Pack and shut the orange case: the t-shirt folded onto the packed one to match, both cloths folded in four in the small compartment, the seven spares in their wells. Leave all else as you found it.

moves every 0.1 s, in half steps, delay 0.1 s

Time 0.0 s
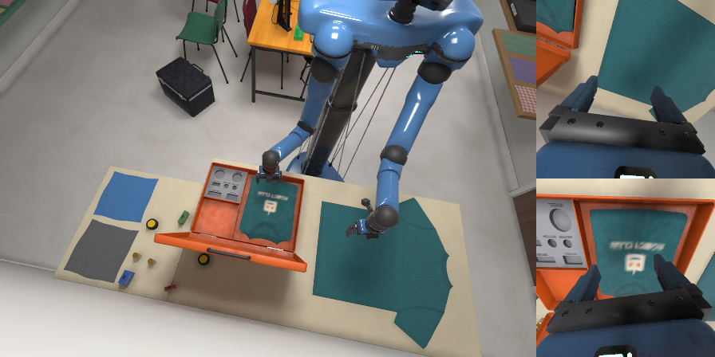C564 R515800394500600500600500504094e561763455 L608757319500600500600500505094e639720390

hold
B499502499
B497508496
B494517493
B492525489
B489533486
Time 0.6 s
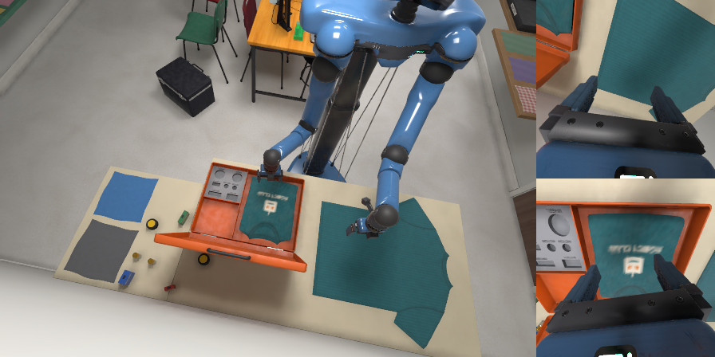C564 R519800398501600500600499502094e567763459 L610757321500600500600500502094e644720392

B487539483
L507498503 B486544481
B485548479
B484550478
B483552477
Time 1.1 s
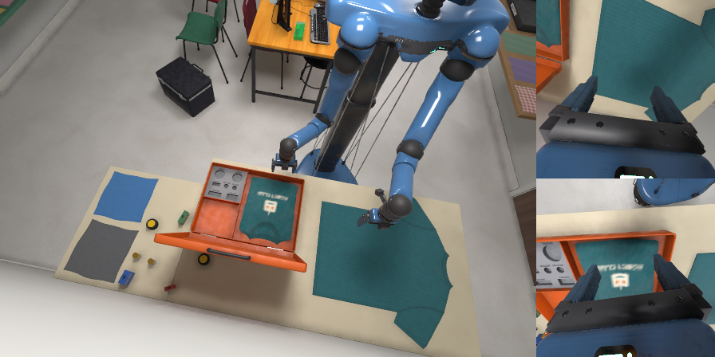C564 R537800412500600500600500496094e585763468 L623757330500600500600500496094e658720397

B483551477
B484550478
B485547480
B486543481
B488537483
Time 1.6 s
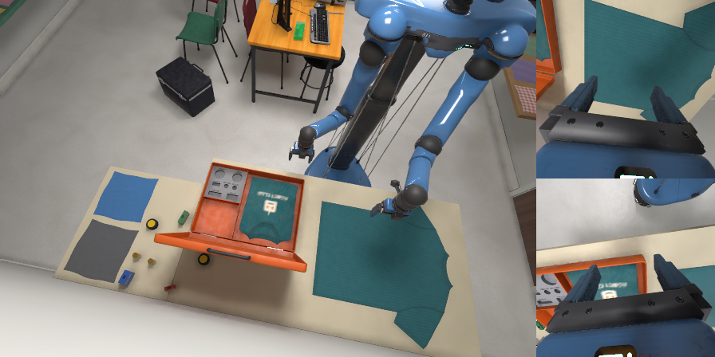C564 R559799429500600500599500487094e612763480 L638757340500600500599500487094e678720403

B490531487
B492523490
B495515493
hold
hold
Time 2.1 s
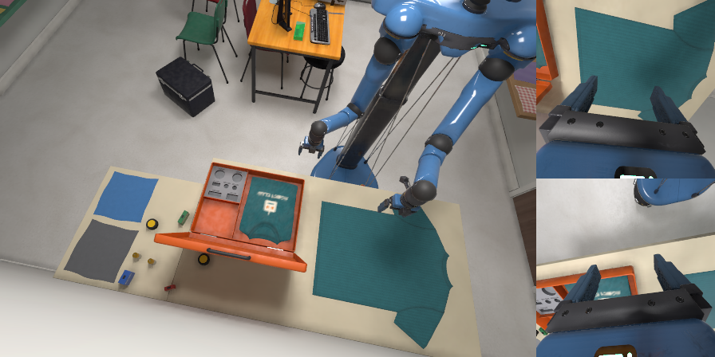C564 R571799436500600500599500483094e628763486 L646757344500600500599500483094e690720406

hold
hold
hold
hold
R506500495500496500500 L510510503500504500500
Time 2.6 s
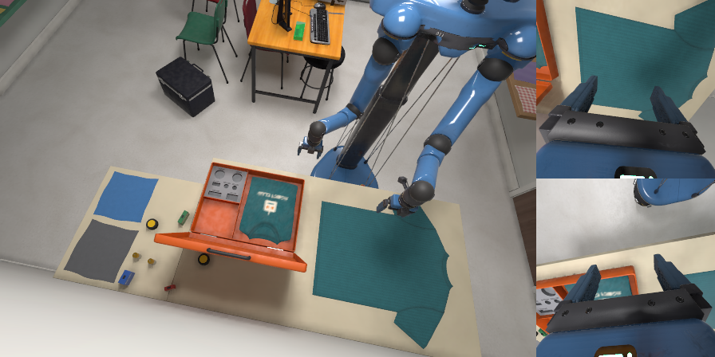C564 R569800436500600500599500483094e627763486 L645757343500600500599500483094e690720406

R508504487500490500497 L512522503500510500497
R507506483500488500500 L514528502500512500500
R507508483500486500495 L514528502500514500495
R509508481500486500500 L518532504500514500500
R511506482500486500500 L522532506500514500500
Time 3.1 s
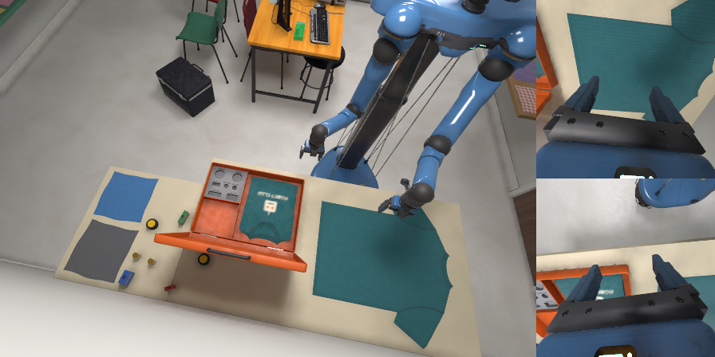C564 R572802431500600500600500495089e627763485 L649765344500600500596500472089e693726408

R513508481498484501500 L526536508500516500500
R514508478498482501495 L526538508500518500495
R516510474500480500500 L529542509500520500500
R515512469500476500496 L533544511500522500497
R516514468500476500500 L537548513500524500500
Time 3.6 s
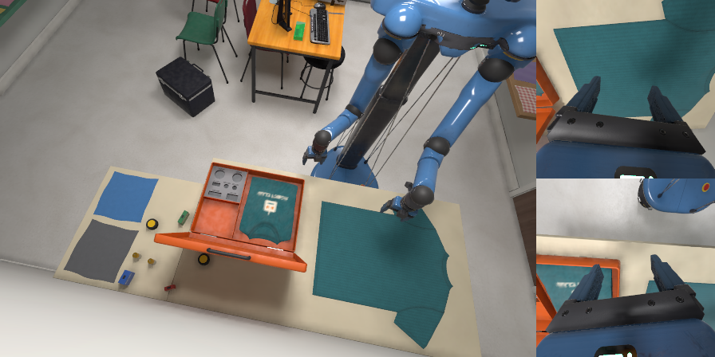C564 R576804424500600500599500513080e626763484 L657776347500600500589500455081e699734412

R518514467499474498496 L538550515500526500496
R519512464499472498500 L543550515500528500500
R520514463500470500496 L549550519498530501497
R522516462500470500500 L551550522500530500500
R522516459500468500496 L554550523500532500497
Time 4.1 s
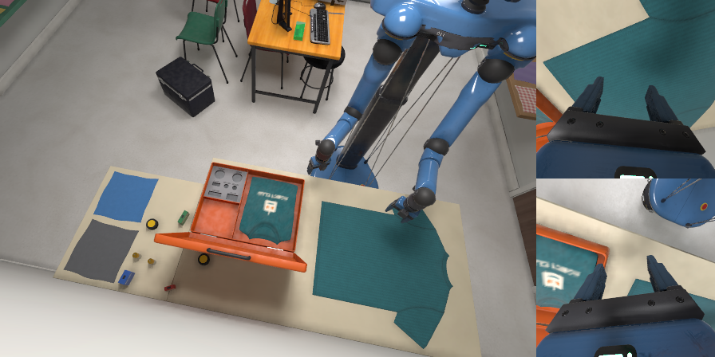C564 R581809414500600501592500540072e624763480 L669790352500600500574500433074e708744420

R523516456498468501500 L558550525500532500500
R524518458500468500496 L562550527500532500497
R523516456499466498500 L563548529500534500500
R523516456499466498496 L565546532499534498497
R522516459498468501500 L565544535499532498500
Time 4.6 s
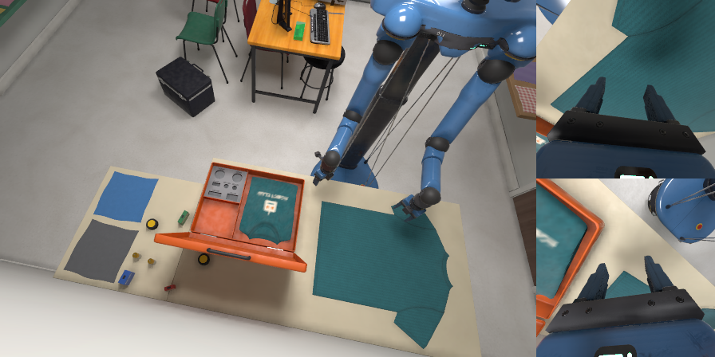C564 R588814402500600500575500567060e622762474 L686804359500600500549500413065e719754432

R522516459498468501496 L566542536500532500497
R521516460500468500500 L564540537500532500500
R521514460500470500496 L563536536500530500500
R520514463499472498500 L562532534500528500500
R518514467499474498500 L560530535502526499495
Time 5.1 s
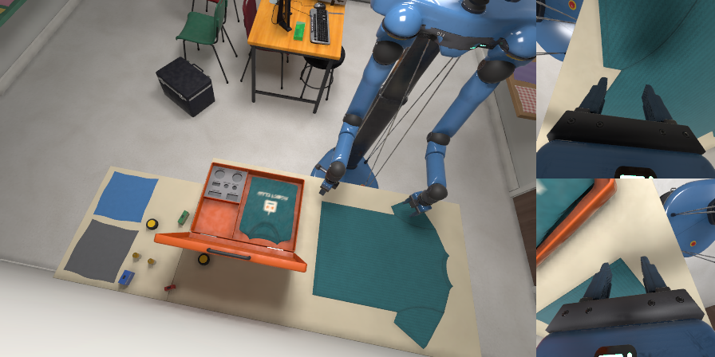C564 R594818391500600500552500586052e621761466 L704814369499600500521500402062e728760446

R516512468498476501500 L556528536500524497500
R516512471500478500495 L551524532499522498500
R514510472500480500500 L548520529500520500500
R512508476500480500500 L546518529500518500497
R512508479500482500500 L542516527500518500500
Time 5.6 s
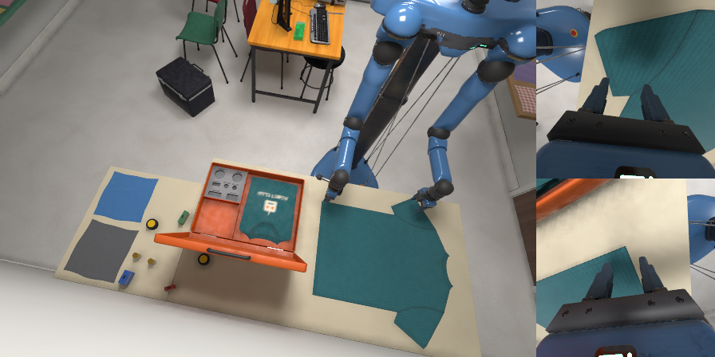C564 R598822383500600501532500595047e621759460 L718821378499600500500500400054e733762457

R510508480497484500496 L538512525500516500500
R509506481497486500500 L535510521499514498500
R510506483500488500500 L532510521499512498500
R508506484500488500500 L530510520500512500500
R508506487500490500500 L527508517500510500497
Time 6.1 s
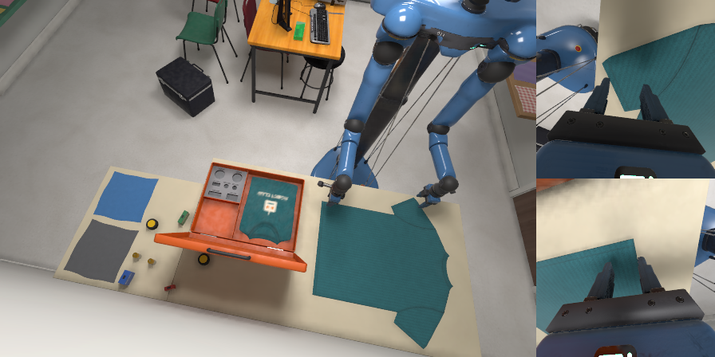C564 R601824378500600500519500598043e620757455 L727824384499600500486500401054e734763464

R504502492500494500500 L517504510500506500500
L505502504502502499497
R500500500 L500500500502500499497
hold
hold
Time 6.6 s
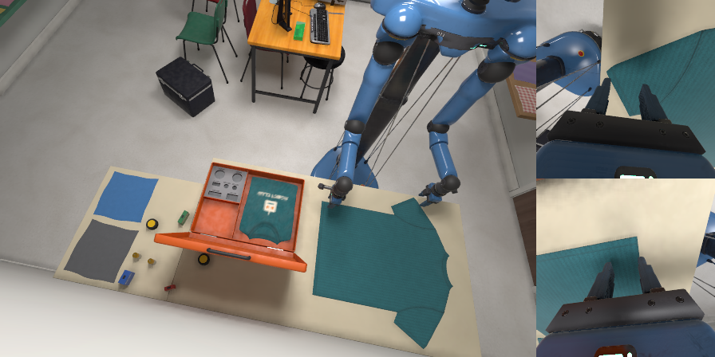C564 R601824377500600500517500599043e620757454 L730825385500600500484500401051e735763465

hold
R500506500 L498506501
R499514498 L498514501
R500522497 L498524501
R500530497 L497530500
R499534496 L497534500
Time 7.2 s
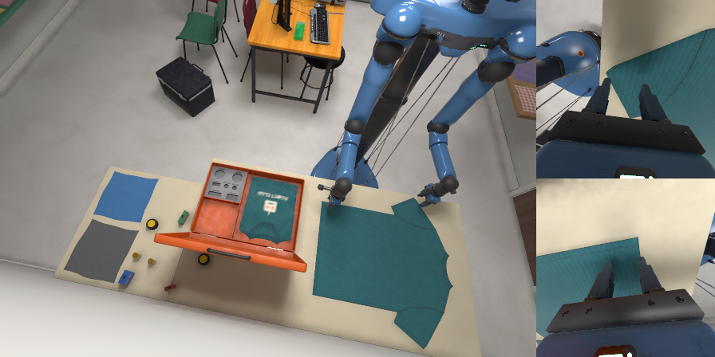C564 R601828377500600500517500599043e620756453 L729829385500600500484500401051e735763465

R499536496 L497536500
R499534496 L496534498
R498532497 L496530498
R499524498 L497524500
R499516498 L498518501
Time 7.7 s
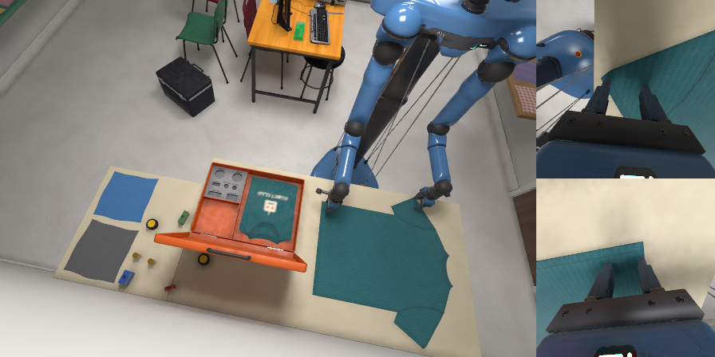C564 R601838376500600500517500599043e619755449 L728838385500600500484500401051e734763463

R500508500 L500510500
R500502500 L501502502
hold
hold
L500500500
